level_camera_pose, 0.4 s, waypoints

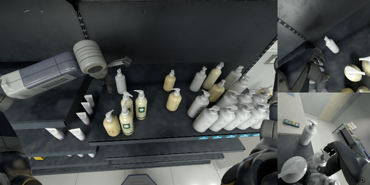R 694 423 302, 1 100 0, 76 -1 -65, 50, tips 15 15 124, 21 80 126, 4 80 125, -12 78 122, -28 80 109. L -141 345 372, 0 100 0, 23 0 -97, 48, tips 15 -15 124, 21 -78 125, 4 -78 125, -13 -78 121, -27 -81 109. Base. Camera 593, 0 72 69, 100 0 0
R674606325501600500576499435050t500500500i500500500m500500500r500500500l500500500 L465586343500600500523500403048t500500500i500500500m500500500r500500500l500500500 B500500500

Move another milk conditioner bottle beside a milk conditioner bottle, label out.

R674593325500600500576500435048i500498500m500499500 L498589354500600500522500403048
